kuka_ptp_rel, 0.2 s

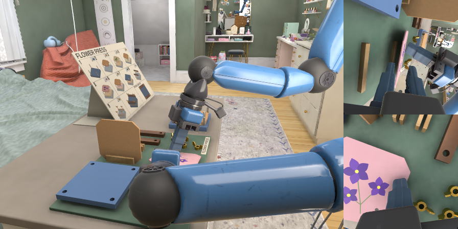R joints -22 12 89 3 -82 -9, 547 -16 27, 29 18 -94, 51 -86 0, 0. L joints 16 12 73 67 -92 -11, 526 127 57, 18 -91 -38, 0 -39 92, 21. Torso joints 671. Base. Camera 393 585 362, 24 -90 -36, -97 -25 -2

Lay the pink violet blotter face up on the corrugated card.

R: GRIP(0.4)
L: PTP_REL {A1 -1.20, A2 0.18, A3 -1.14, A4 0.11, A5 1.47, A6 -0.42}
